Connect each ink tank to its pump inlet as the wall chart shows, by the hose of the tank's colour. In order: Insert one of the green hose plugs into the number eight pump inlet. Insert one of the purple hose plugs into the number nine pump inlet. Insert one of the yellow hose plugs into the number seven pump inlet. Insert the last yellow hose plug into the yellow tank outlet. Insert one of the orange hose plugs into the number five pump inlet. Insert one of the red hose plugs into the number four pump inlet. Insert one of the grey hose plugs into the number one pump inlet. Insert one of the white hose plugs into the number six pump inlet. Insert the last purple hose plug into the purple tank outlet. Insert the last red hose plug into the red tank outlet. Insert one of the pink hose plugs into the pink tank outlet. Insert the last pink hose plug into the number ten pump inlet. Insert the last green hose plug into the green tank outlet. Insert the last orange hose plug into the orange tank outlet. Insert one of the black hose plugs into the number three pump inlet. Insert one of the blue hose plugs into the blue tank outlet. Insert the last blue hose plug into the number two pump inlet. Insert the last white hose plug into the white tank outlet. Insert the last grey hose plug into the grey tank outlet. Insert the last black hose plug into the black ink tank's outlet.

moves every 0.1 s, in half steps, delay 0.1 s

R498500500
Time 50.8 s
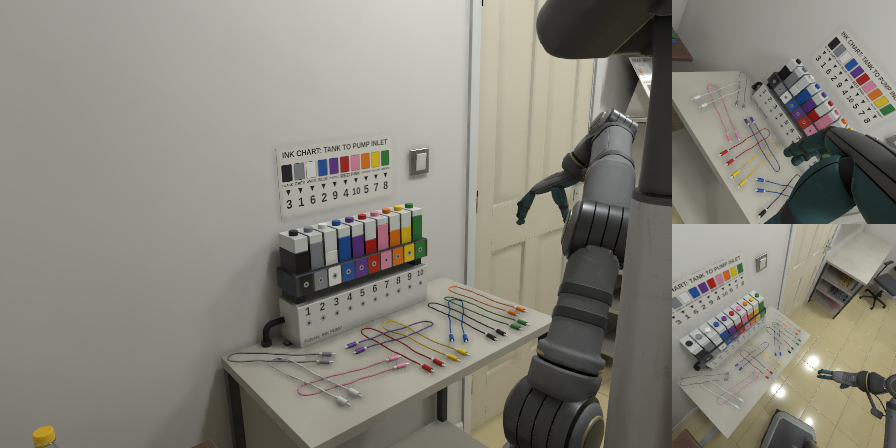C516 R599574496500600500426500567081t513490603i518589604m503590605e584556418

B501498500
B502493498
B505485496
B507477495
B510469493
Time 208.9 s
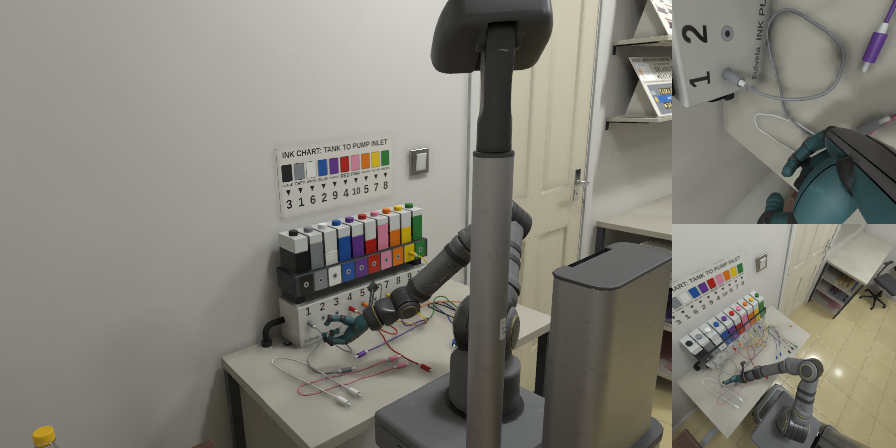C516 R480647532404479480476595519011t515523590i515556592m505537562e584578513

R499506486573444521500
R498506482571444521500
R497506480569442520500
R498506476567438520500
R500506475565434519500
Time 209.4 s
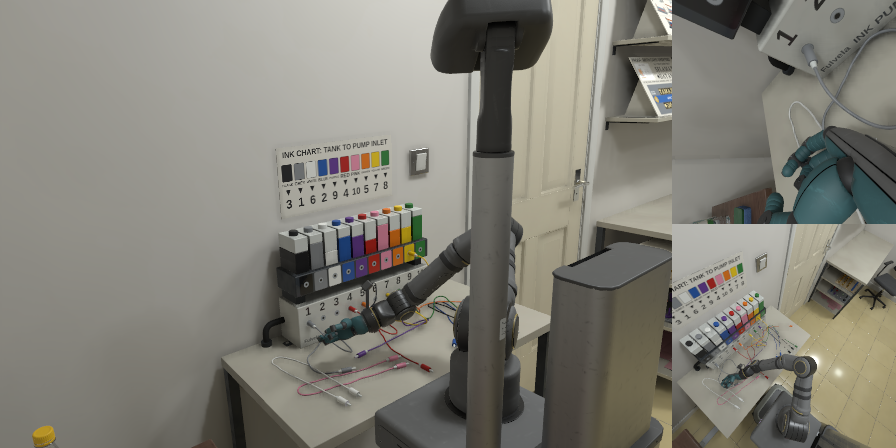C516 R480649527427490432445568549011t515523590i515556592m505537562e581584518

R501508471563432519500
R502510467559430520500
R503512464555428521500
R505512462549424523500
R506512459545422524500
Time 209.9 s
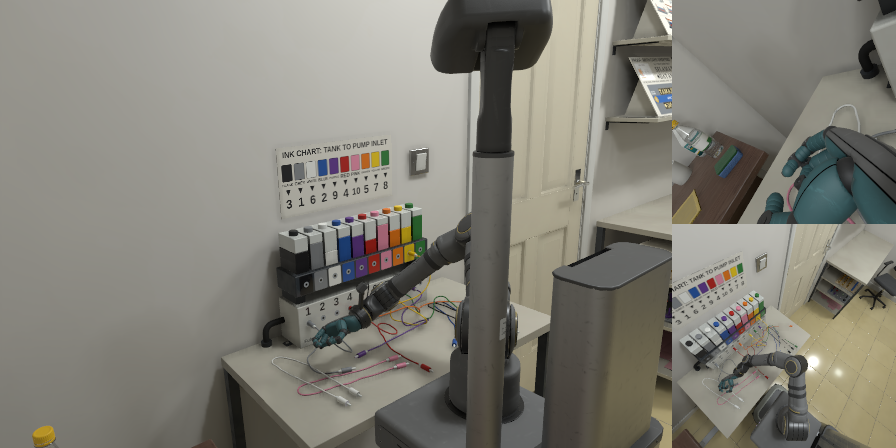C516 R481651520466519408416537539011t515523590i515556592m505537562e572586522

R506516457541418525500
R507518455537418526500
R507524455533416525500
R509528452525414525500
R511534452518414524500
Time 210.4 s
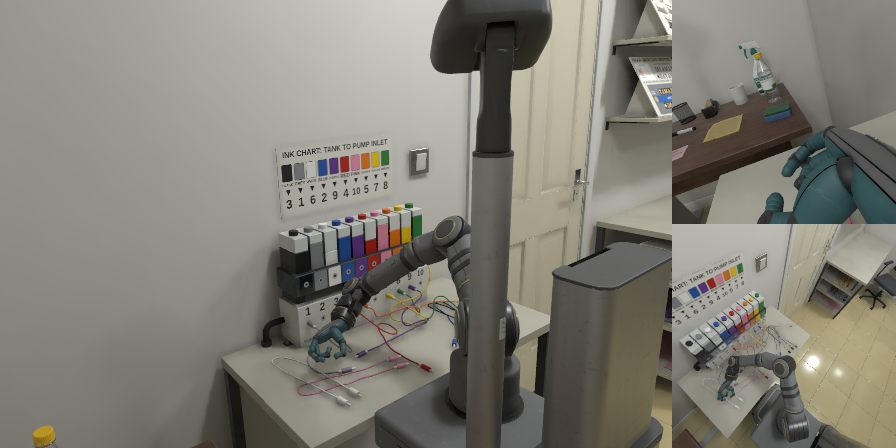C516 R485657509521551416402511482011t515523590i515556592m505537562e559590525

R511540454514420523500
R511546460509432520500
R507550471506450515500
R506546482504468507500
R502530491
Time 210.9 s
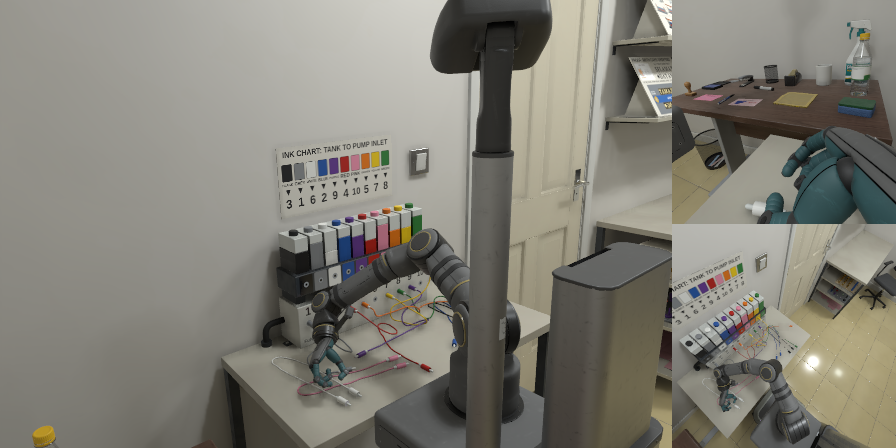C516 R488667501552565444427500432011t515523590i515556592m505537562e545597525

hold
R500502500500500502500
hold
hold
R500472500504502491500
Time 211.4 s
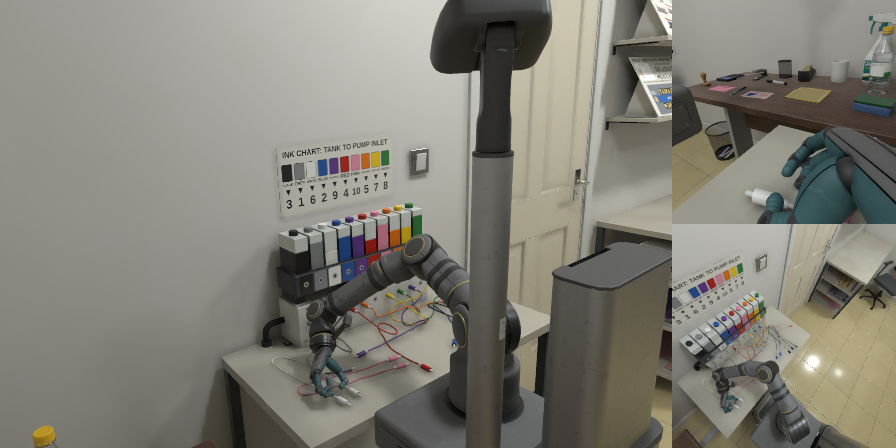C516 R488671500554566449431500427011t515523590i515556592m505537562e542600525

R500444500511504479500
R500426498523510459500
R499428496533516440500e477426465
R499440496542524430500
R499450496548530428500
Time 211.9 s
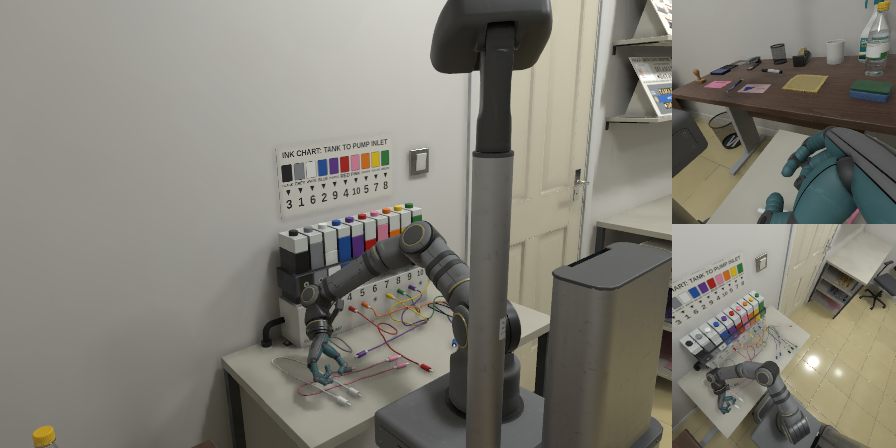C516 R489660500565560453430523432011t515523590i515556592m505537562e540589521

R501460498553534431500
R502466500556538435500
R502472500557542438500
R502478501557544440500
R502482501556548443500
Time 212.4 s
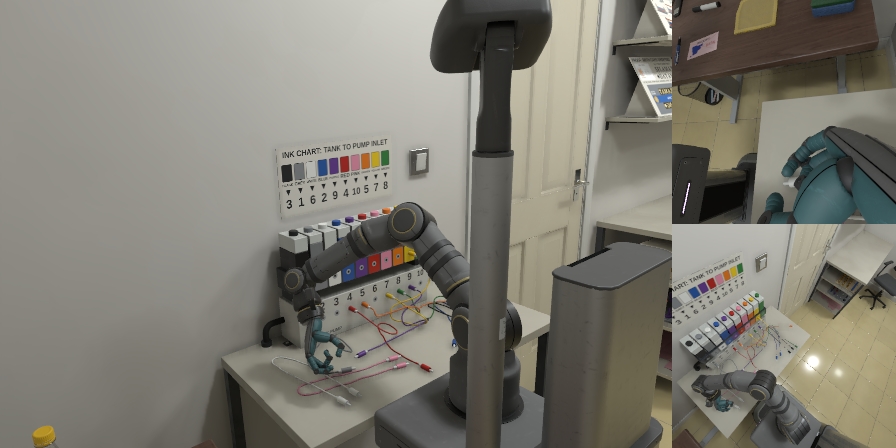C516 R489650499579539453445578472011t515523590i515556592m505537562e533575509

R504486501556550445500
R504492501557554449500
R506496500558554451500
R506502500561554454500
R506506500563554455500
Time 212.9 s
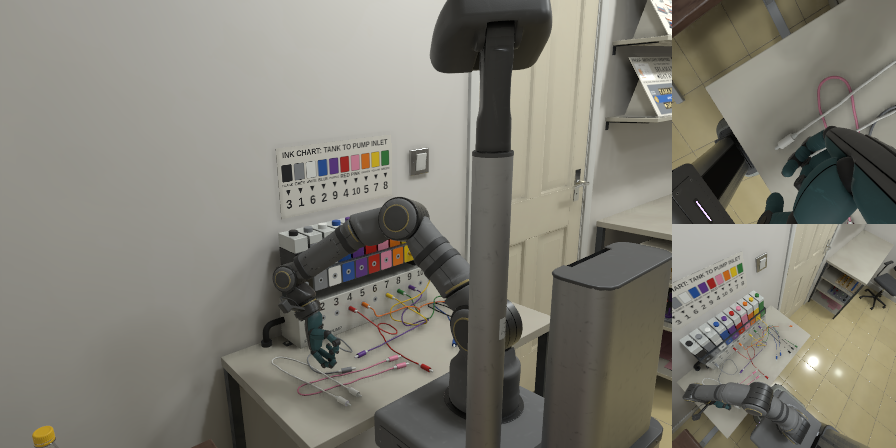C516 R490647499572531437483595527011t515523590i515556592m505537562e527570500

R506512499566552457500
R506516499566552459500
R506522499568550460500
R506526499570548460500e468516477
R505534497575544461500
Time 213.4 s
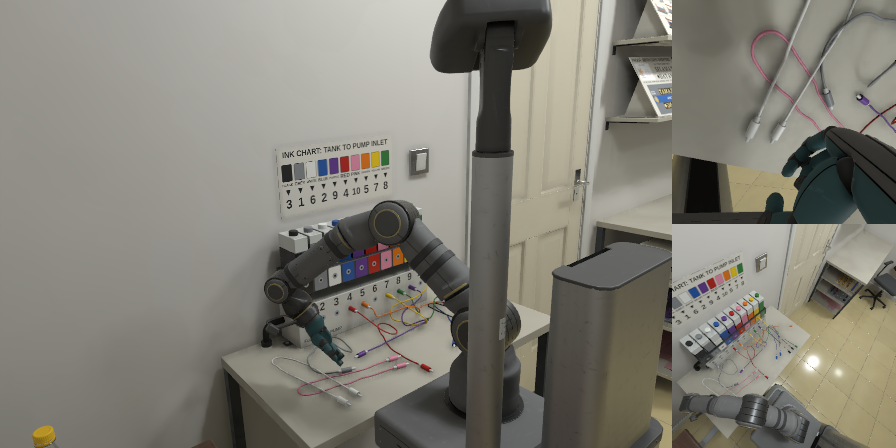C516 R490651498555544429532567567011t515523590i515556592m505537562e521569492

R503542497576540465500
R503554495573532471500
R503562495565524478500
R503566495548516484500
R501562498531510490500
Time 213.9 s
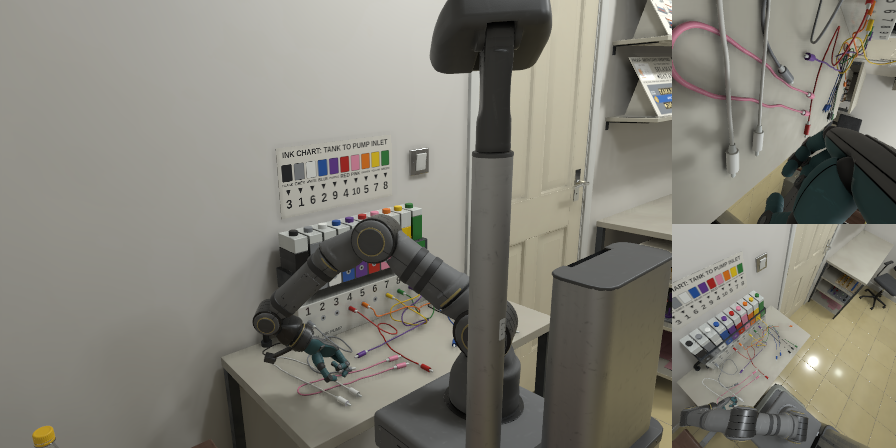C516 R491660498550565443563518576011t515523590i515556592m505537562e511576486

R502542500
hold
hold
hold
hold
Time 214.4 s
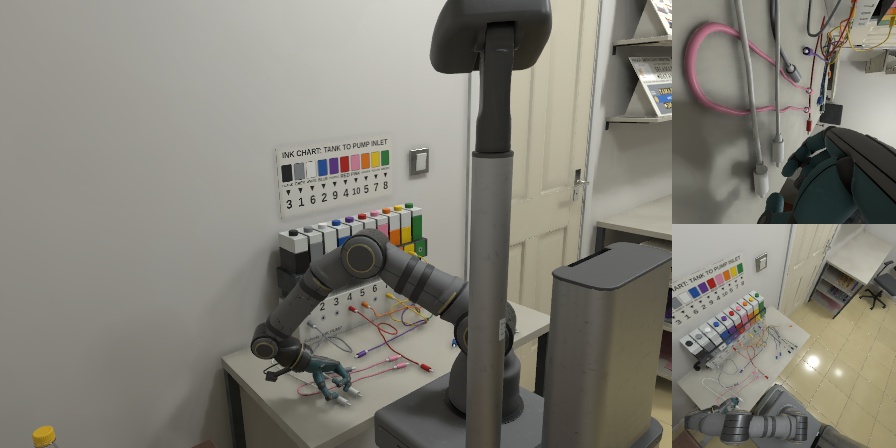C516 R491670497551572453568500573011t515523590i515556592m505537562e507582485

hold
hold
R500498502
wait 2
R503506503502504501500
R503512503502506501500
R503520503
R502520501
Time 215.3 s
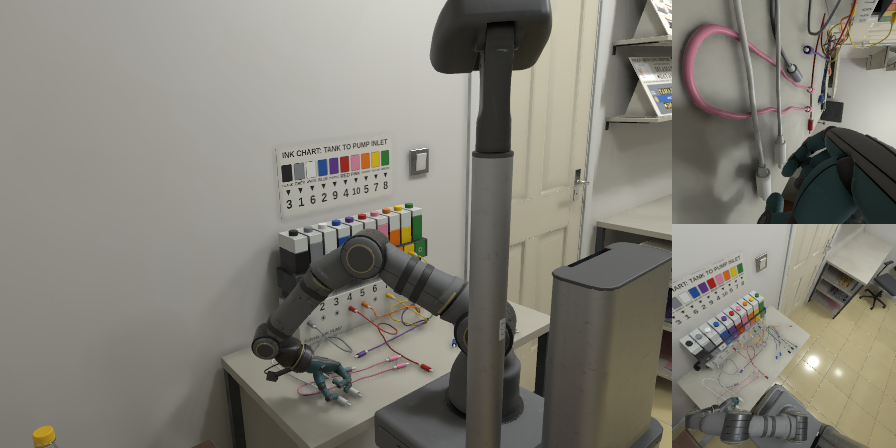C516 R491672498550572452570500572011t515523590i515556592m505537562e507582485

R502520500
R502516500
R500512502
R500506502
hold
